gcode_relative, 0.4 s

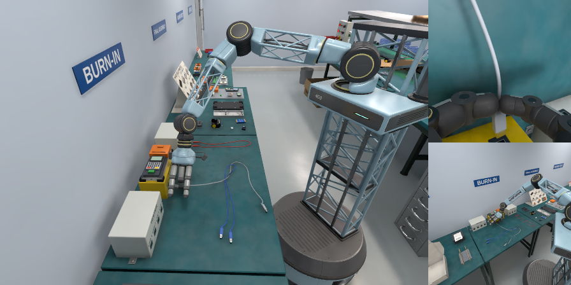R 799 -129 30, 27 40 -87, 39 79 48, 0, tips 0 -13 157, 30 110 168, 0 8 160, -30 110 168. Base. Camera 990 620 756, -35 -76 -55, -90 43 -2

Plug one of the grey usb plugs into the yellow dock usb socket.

G91 G1 X7.3 Y-3.2 Z-0.5 A0.0 B0.0 C0.0 S0.5
